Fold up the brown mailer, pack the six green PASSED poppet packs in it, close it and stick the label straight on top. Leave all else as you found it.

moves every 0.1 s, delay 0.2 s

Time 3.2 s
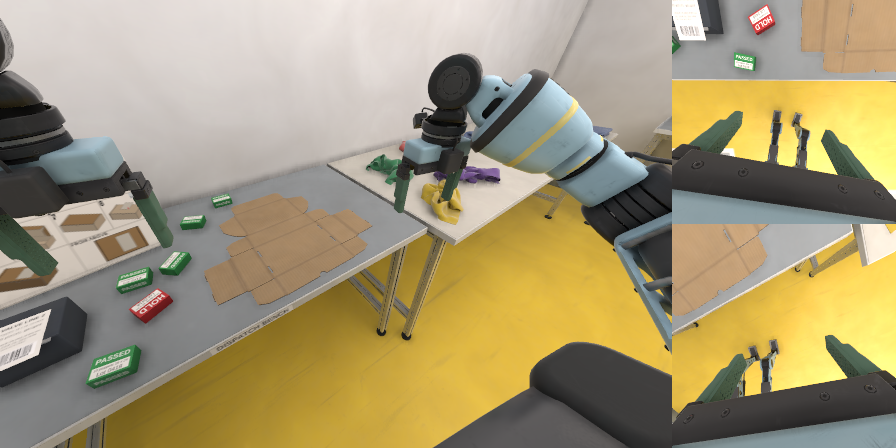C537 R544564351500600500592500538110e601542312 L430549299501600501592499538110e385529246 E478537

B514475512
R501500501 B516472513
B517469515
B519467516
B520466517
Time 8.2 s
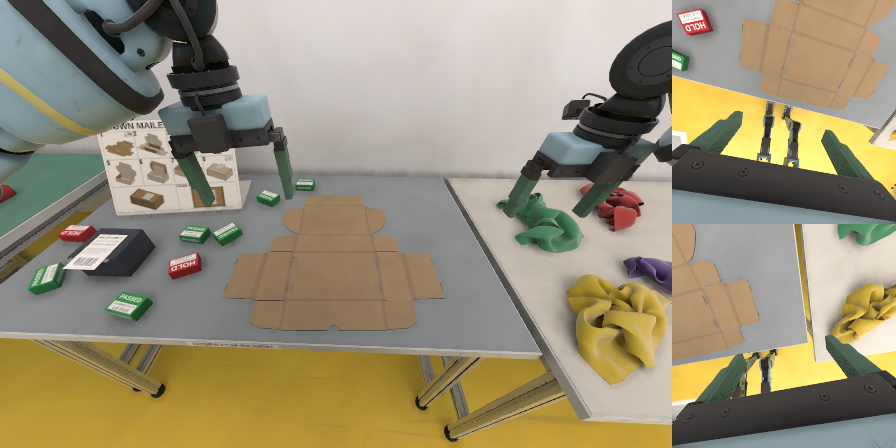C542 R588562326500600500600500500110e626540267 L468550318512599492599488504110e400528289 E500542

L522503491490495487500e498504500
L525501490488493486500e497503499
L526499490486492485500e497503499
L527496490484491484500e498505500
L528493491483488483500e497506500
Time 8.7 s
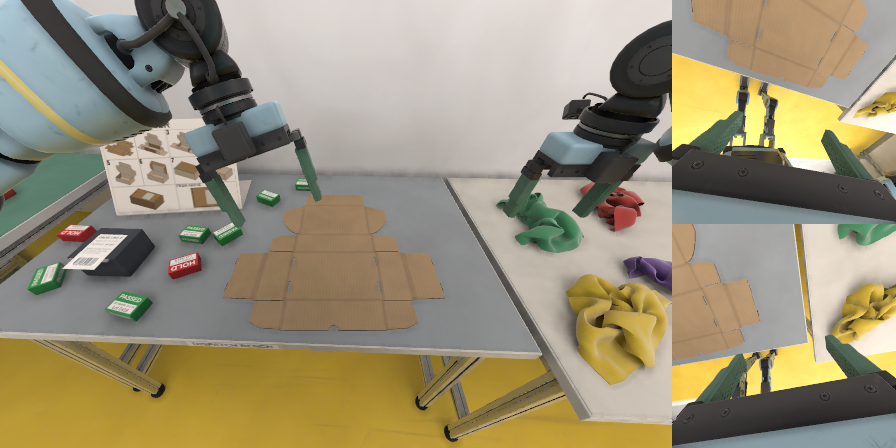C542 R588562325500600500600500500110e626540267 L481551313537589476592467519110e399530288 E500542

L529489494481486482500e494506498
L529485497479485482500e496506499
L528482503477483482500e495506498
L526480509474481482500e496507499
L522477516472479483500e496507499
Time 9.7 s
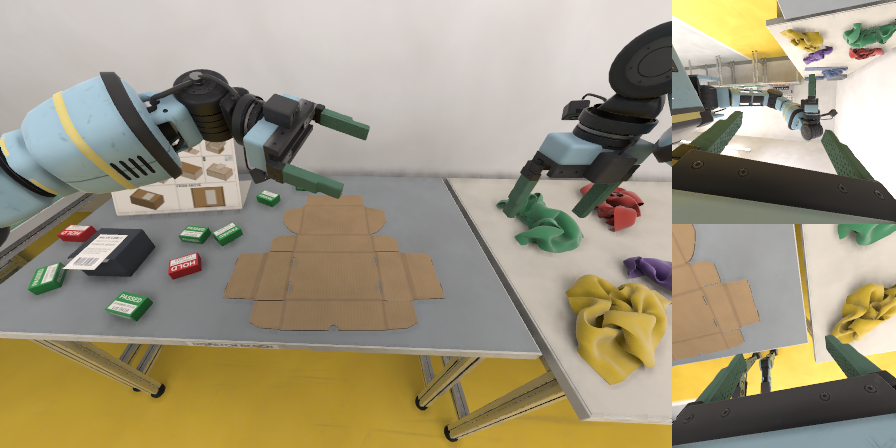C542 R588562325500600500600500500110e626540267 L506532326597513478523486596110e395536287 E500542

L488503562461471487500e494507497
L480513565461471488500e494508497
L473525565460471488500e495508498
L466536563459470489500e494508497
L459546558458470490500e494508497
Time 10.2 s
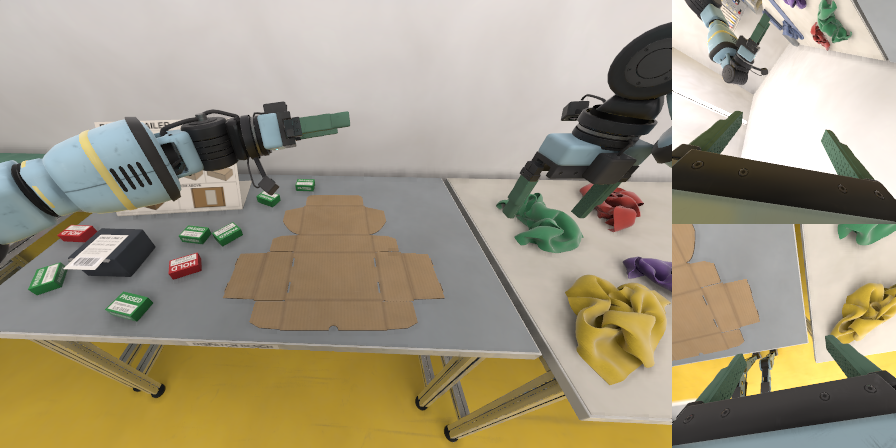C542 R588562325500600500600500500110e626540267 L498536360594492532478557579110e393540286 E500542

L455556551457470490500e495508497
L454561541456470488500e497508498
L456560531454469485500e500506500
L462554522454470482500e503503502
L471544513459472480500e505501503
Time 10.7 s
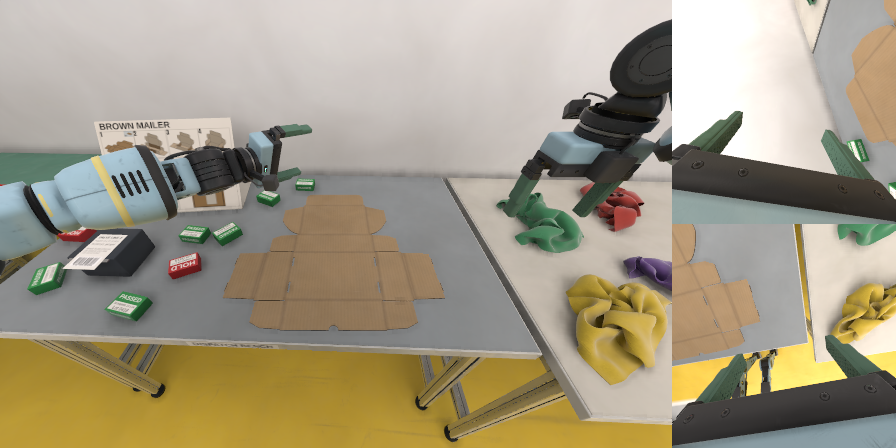C542 R588562325500600500600500500110e626540267 L474566386563521575475597493110e391543285 E500542

L478532507464472480500e507499504
L481526503468473481500e507498504
L482524500471473482500e507497504
L483523497473473484500e507497504
L484521493474474486500e507497504
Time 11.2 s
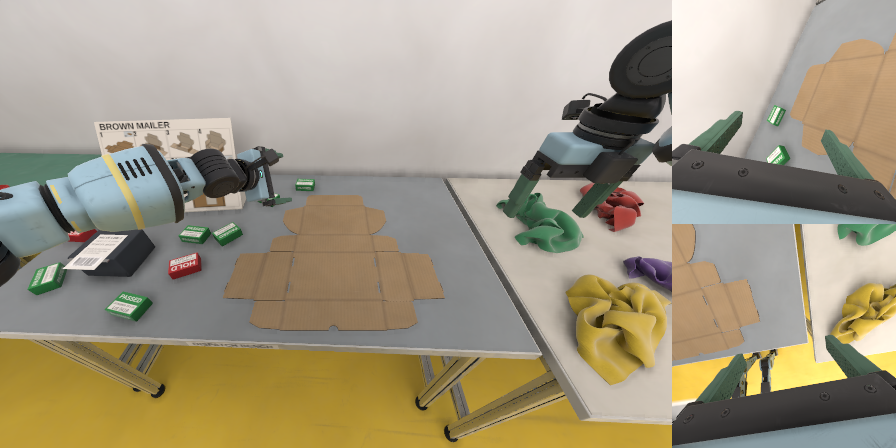C542 R588562325500600500600500500110e626540267 L461584389537555575531569434110e394543287 E500542

L483521490475474487500e506496503
L483519488477474489500e506495503
L483519486479474491500e506495503
L483518484480475493500e505498503
L483514484481476494500e504498502
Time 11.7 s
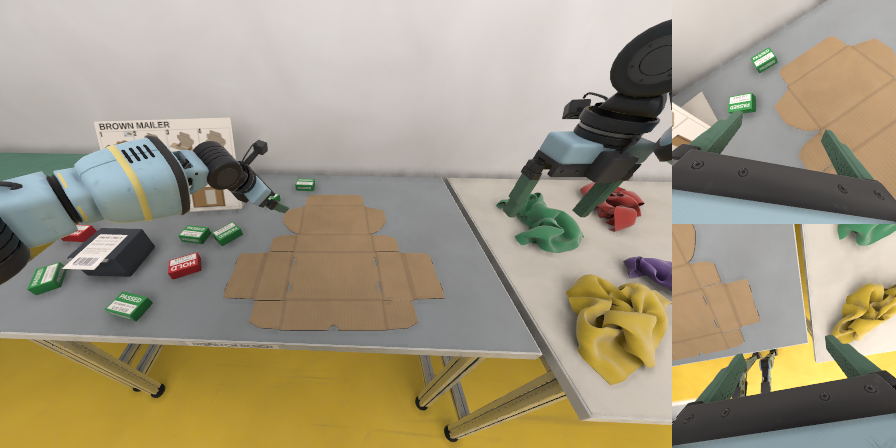C542 R588562325500600500600500500110e626540267 L452596383520579558576525440110e398541289 E500542

L484513483482477495500e504495501
L485509483484479497500
L486508483486481498500
L487508484487483499500
L488506485489485500500
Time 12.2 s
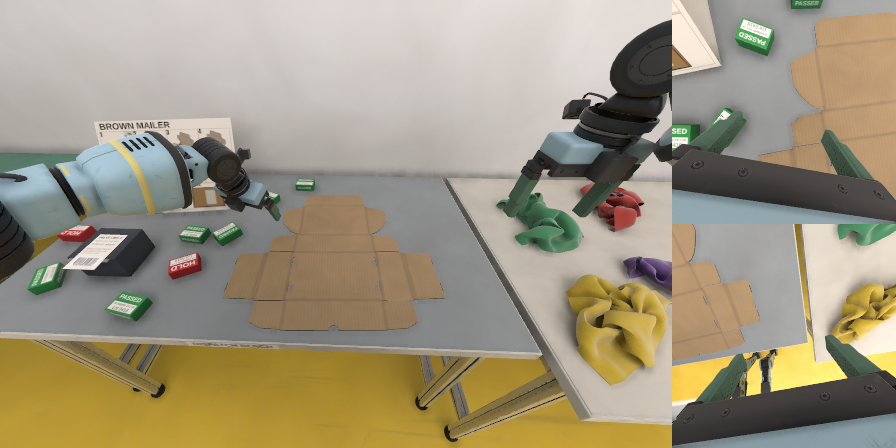C542 R588562325500600500600500500110e626540267 L443602374507593536596503473110e399539289 E500542

L491504487491487500500e502494500
L492502489492489500500e502494500
L494501491493491500500
L495501493495493500500
L497500496497496500500
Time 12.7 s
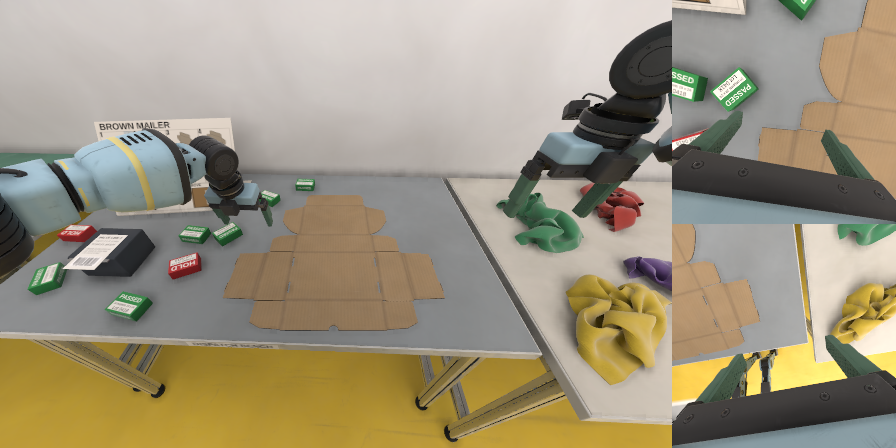C542 R588562325500600500600500500110e626540267 L438604367501598520600500496110e400538290 E500542

L499500498499498500500
hold
hold
R487517516502500500460e494495507
R475533532504500500460e487496515
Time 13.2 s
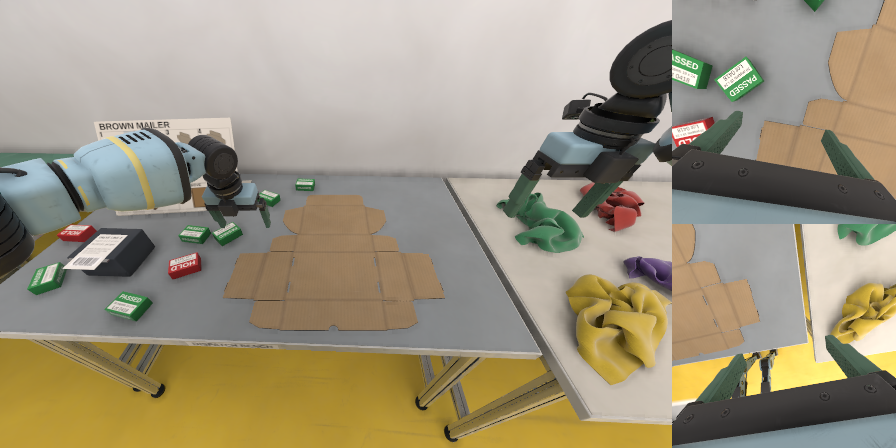C542 R588562325500600500600500500110e626540267 L437604366500598518600500501110e400538290 E500542

R472539538504500500460e481503521
R472539538505500500460
R471539537505500500460 L500500500
R471540536505500500460
R470539538506499500460
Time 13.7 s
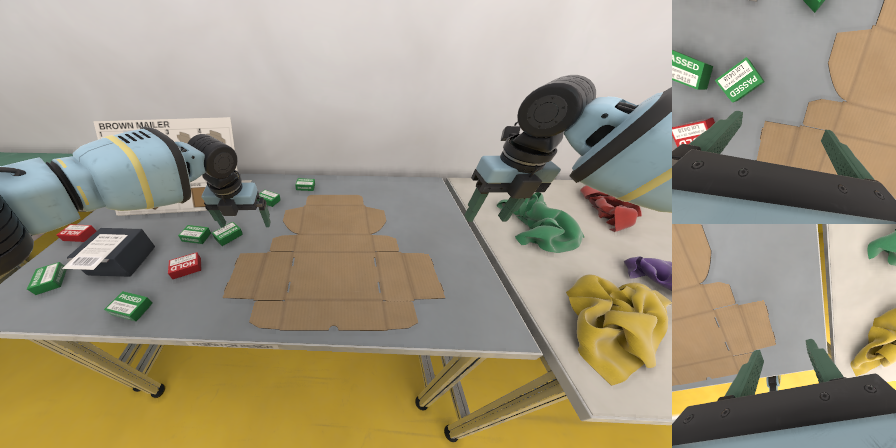C542 R573581344500600507600500500046e615543278 L437604366500598518600500501110e400538290 E500542

R471539538506499500469
R471539537505500500500
R473536534505500500500
R483523522
hold
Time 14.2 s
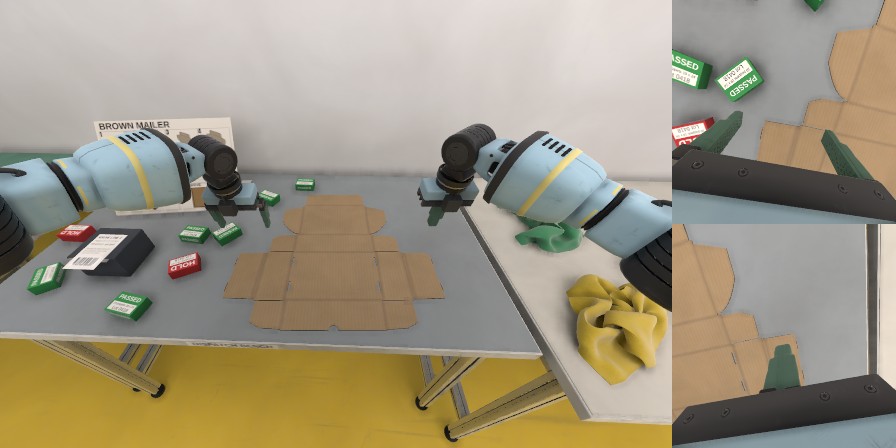C542 R558602364500599516600500501000e597552290 L437604366500598518600500501110e400538289 E500542

hold
hold
R500510500 L500509500500500500460
R501519501 L499519501500500500460
R502523501 L499522501500500500460
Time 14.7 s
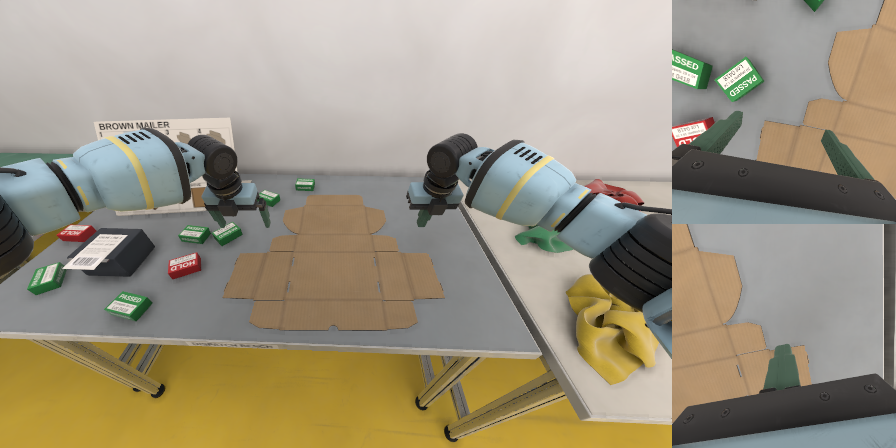C542 R556606366500599517600500501000e595554290 L437606366500598518600500501105e400539290 E500542

R501521501 L500521501500501501460
R501522500 L500521501500501501460
R502522500500501500500 L500522501500500500460
R502522499 L499521501500500500460
R501520499 L499520500500500500467e504508501
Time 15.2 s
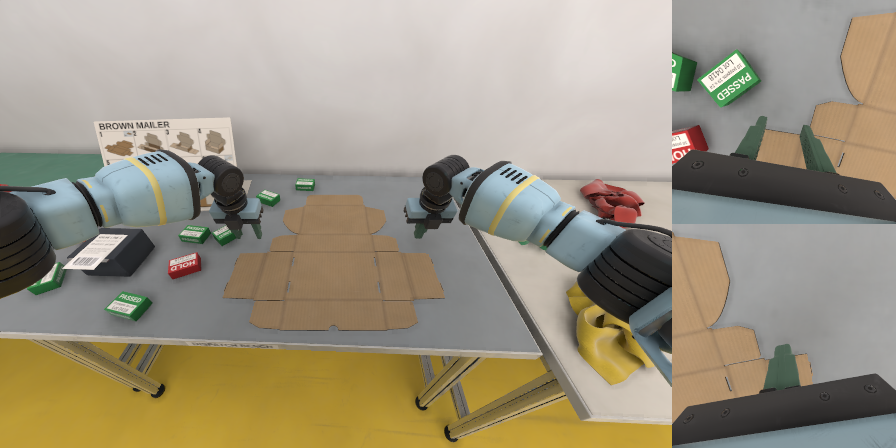C542 R557618367500599517600500500000e593560290 L437618366500598517600500500033e402545291 E500542

R501520499 L500519499e503507501
R500518498 L500518498e502507500
R500513493 L500512493
R500505489 L500504489
R500505481 L500504481
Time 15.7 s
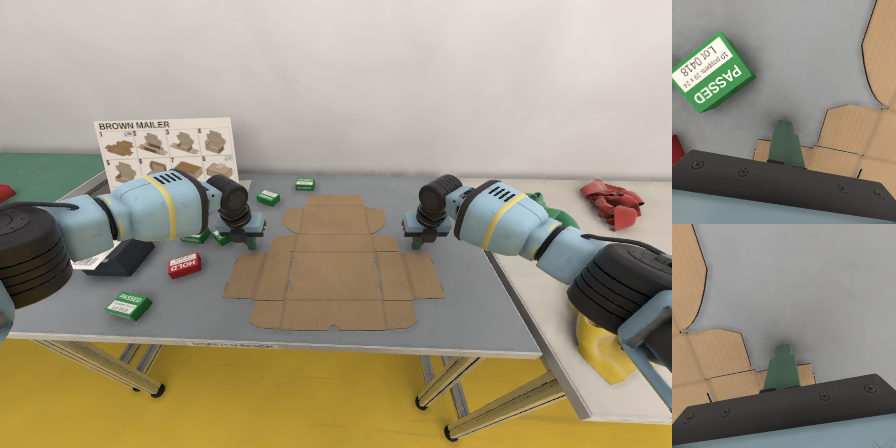C542 R558627365500598518600500500000e594564289 L437627365500598518600500500000e403549291 E500542

R500506473499500500500 L500504473
R500506469e523501488 L500504470
R500506470 L500504472
R500506479 L500504480
R500505487 L500503489
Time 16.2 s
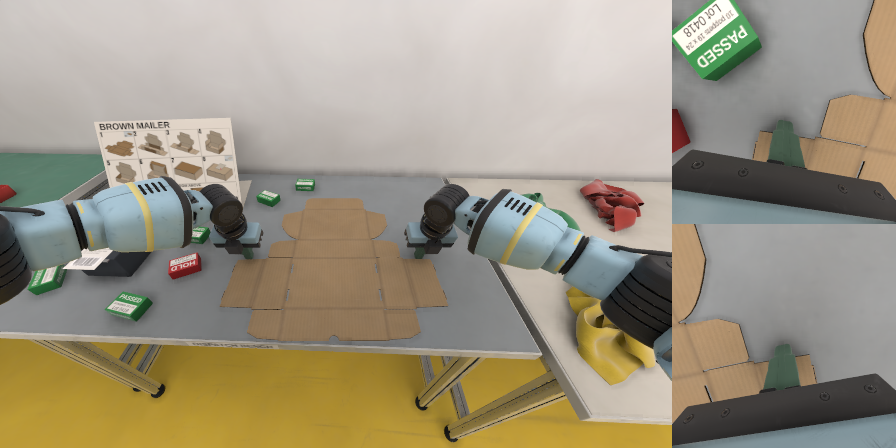C542 R557627355500598520600500500000e604564284 L437627355500598519600500500000e393547286 E500542

R501501495 L500500496
R501495500 L499494501
R500481501 L500480502e500487500
R500470502 L500469502
R501479500 L500478500
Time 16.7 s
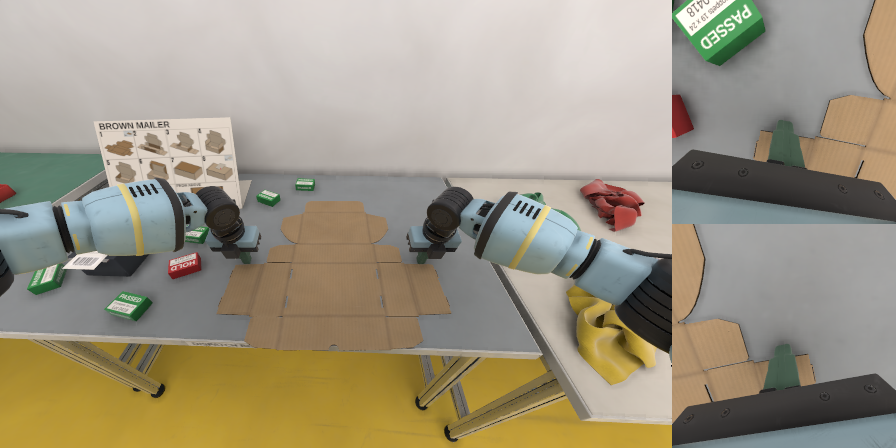C542 R557623353500598518600500500000e605562283 L437623353500598518600500500000e392544285 E500542

R500494499
hold
L500500501
hold
hold
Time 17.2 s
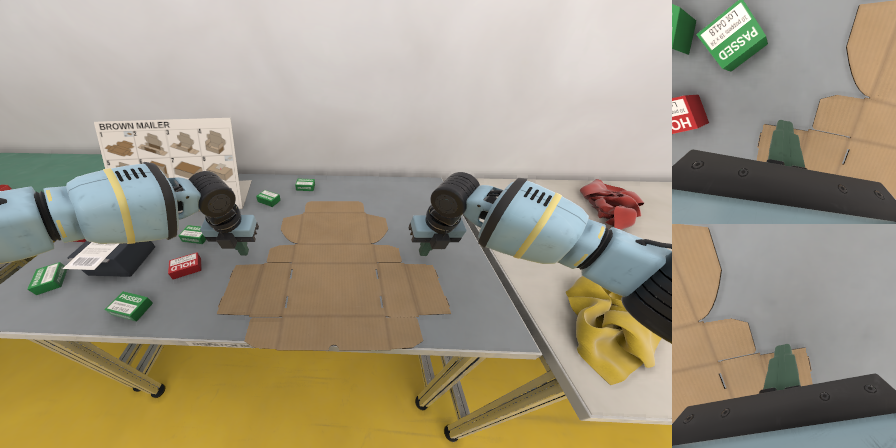C542 R558618353500598517600500500000e605560283 L437618353500598517600500500000e391542285 E500542

R474498493497499505500 L512498481502514505540
R448496486495499510500 L524496463505527510540
R438496482495499511500e479505511 L528494456506531511540
R439496482494499511500e478505510 L529495456505532511540e501486499
R439495483494498511500e476507510 L530495457505532511531e506486502
R440496483494498511500e474509509 L530495458505531512500e510488504
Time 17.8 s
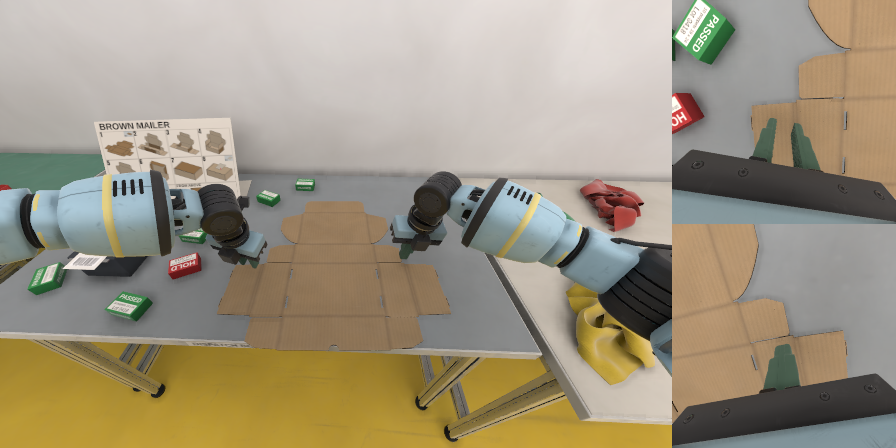C542 R536617347487599511599513501000e597563288 L447615338494596526592515463036e390536284 E500542

R444499483494499512500e476510506 L529495457505531512500e514489507
R450503485495499511500 L530494457505532511500e519490509
R466517490497499507500 L530495457505531511500e524490511
R482527495 L529496458505531512500e530490513
R493519498 L529498462505532512500e534490514
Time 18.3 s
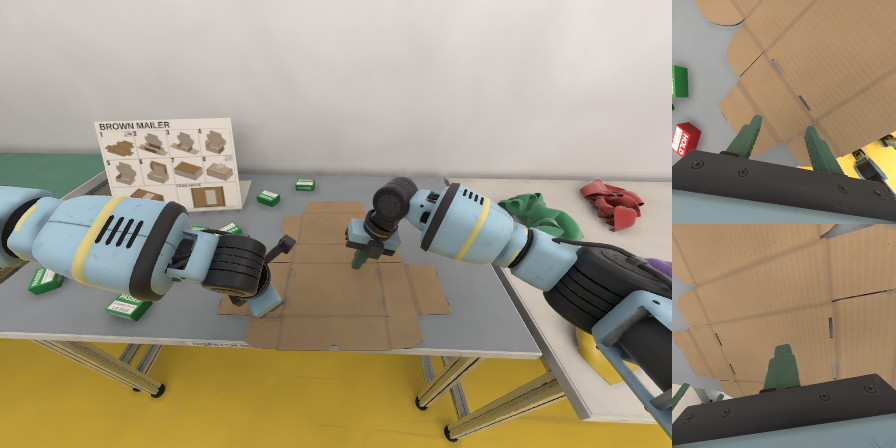C542 R506617338467594500594533501000e584568291 L463612314493591540549538422060e398530288 E500542

R499507499e500507500 L526503466505529511500e535496512
Re500498499 L517513478503518506500e528507510
R500499501 L510522491501507502500
L504518498
hold
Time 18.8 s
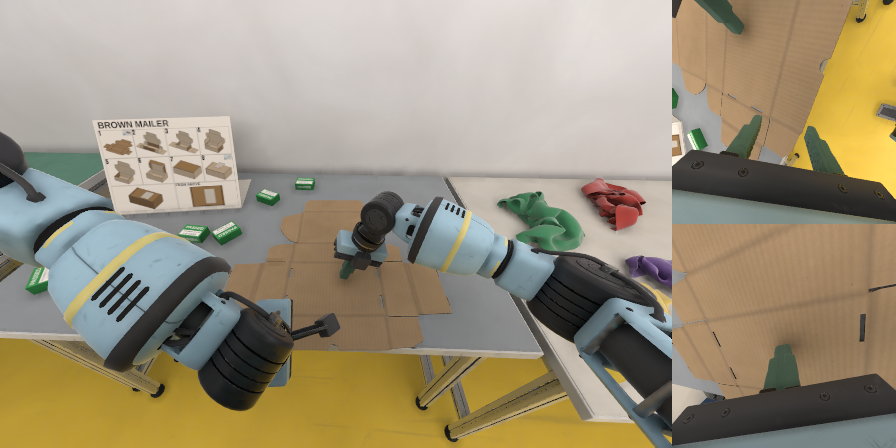C542 R503623338466594500594534501000e582571290 L476615298499587550501550413060e414531294 E500542

hold
hold
R500505500 L500509502
R501509500 L500517504
R500510500 L500520506
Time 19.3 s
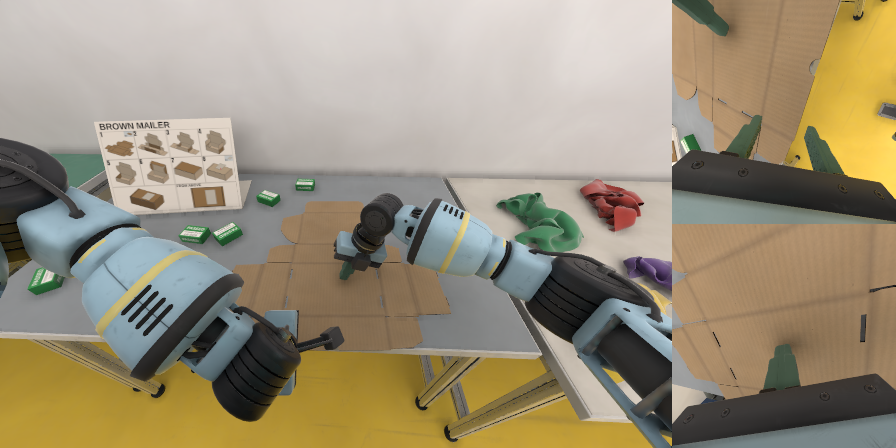C542 R503624338466594500594534501000e582572290 L477619297499587550501550413060e415533295 E500542

R500507500 L501517507
R500508500 L500513508
R500509499 L499507510
L499501509
L500495507
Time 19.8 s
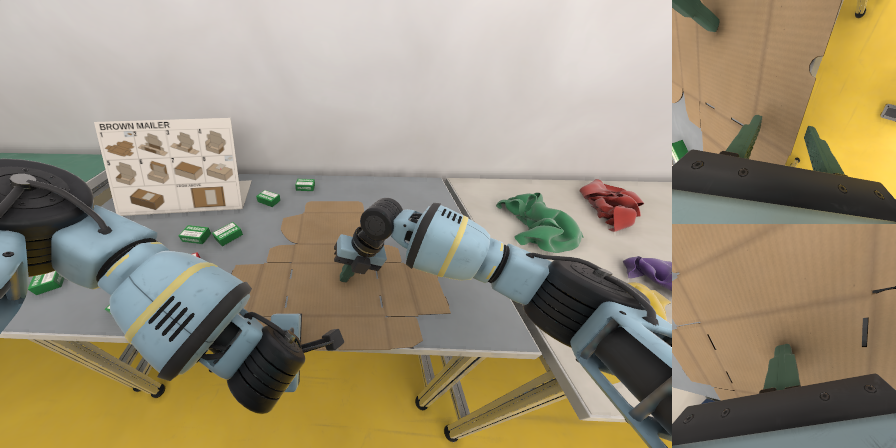C542 R503626338466594500594534501000e582573290 L477627301499587550501550413060e415539295 E500542

L501488505e499487499
L500483505
L500479509
L500477513
L501475520501500498500
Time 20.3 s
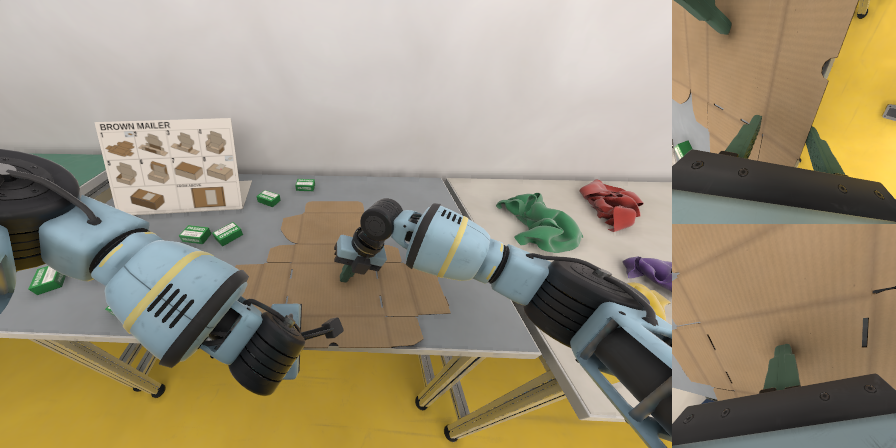C542 R503627338466594500594534501000e582573290 L477622304499587550501550413061e413533295 E500542

L501476525501500495500
R500509498 L500482528498500493500
L499489529495500491500e478493491
L499495530493500489500
L499501530492500489500
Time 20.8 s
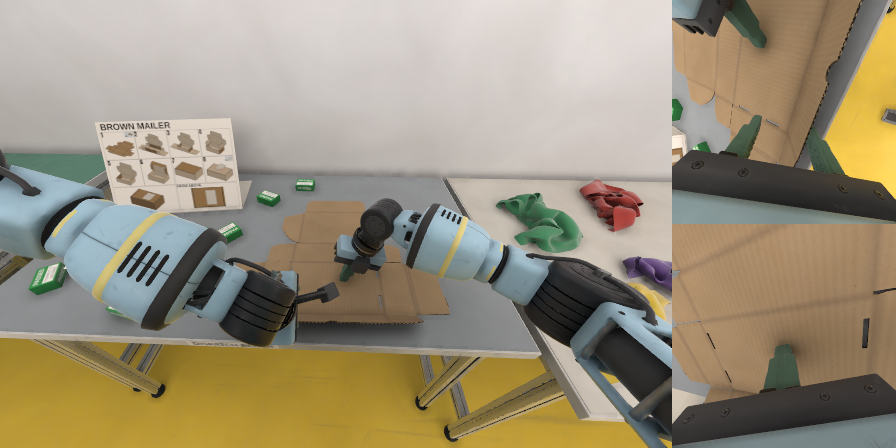C542 R503627339465594501594535501000e582573290 L476612314506588547504546412061e404526290 E500542

L499508528492501489500
L498513526492502488500
L498518524494502489500
L498522523495501491500
L499522516496501495500
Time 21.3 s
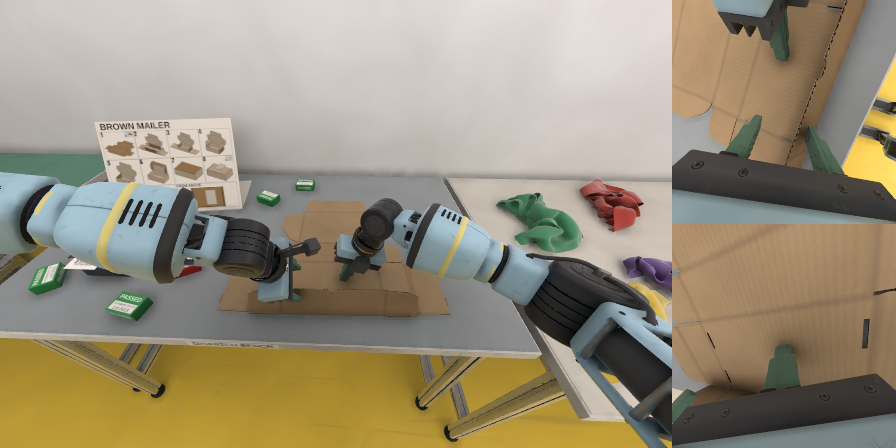C542 R503626339465594501594535501000e582573290 L476614328526591531510530405061e395532287 E500542

L499518509498501499500e506508504
L499507502499500505500
L499495493500500509500
L500488483499501510500
L500485476498501509500
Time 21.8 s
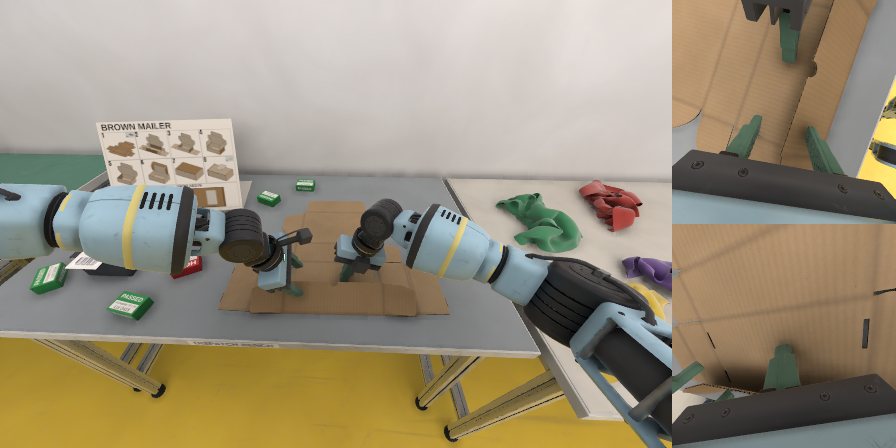C542 R503627339465594501594535501000e582573290 L476617331529593523509522403060e397532288 E500542

L501486473499500509500
L498487472500500509500e509479499
L486487469502500506500
L473488466503500502500
L467493464504499500500
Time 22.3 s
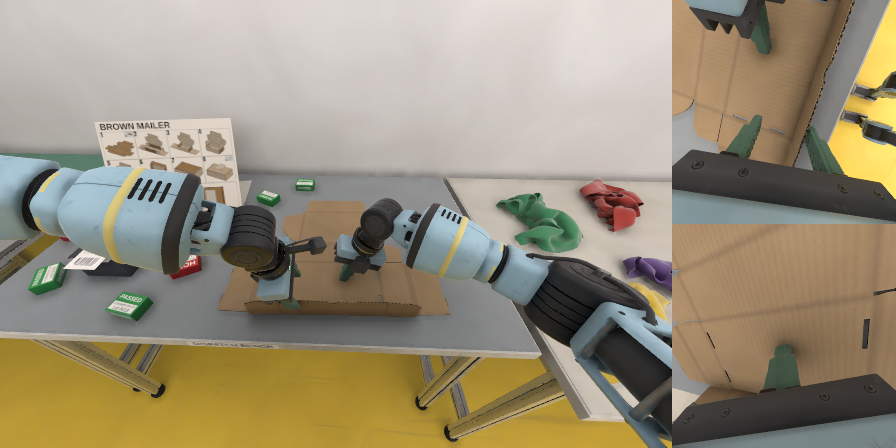C542 R503627339465594501594535501000e582573290 L475609316514597522504522402060e399522286 E500542

L468500465505499500500
L472511469504500500500
L478522476503500500500e474526487
Re499505499 L487535488e487537498
L495542499e496541504
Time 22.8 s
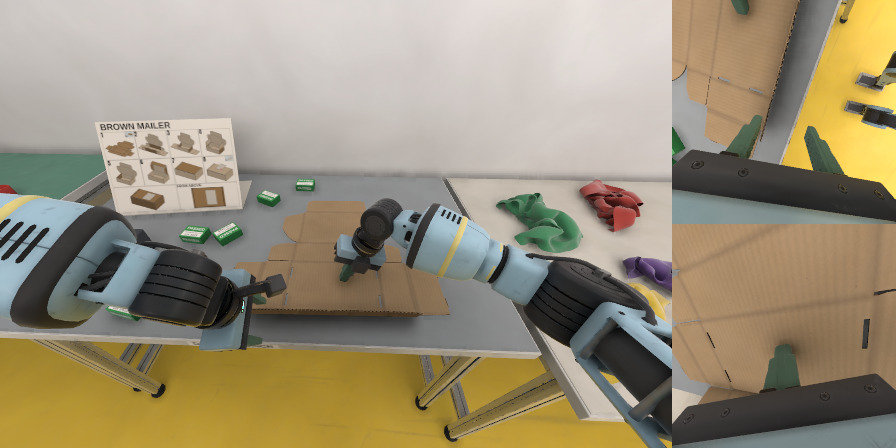C542 R503627339465594501594535501000e582573290 L459610298513594530505530405060e381527276 E500542

L499528503e500530503
L500510501
hold
hold
L497495518498501500500
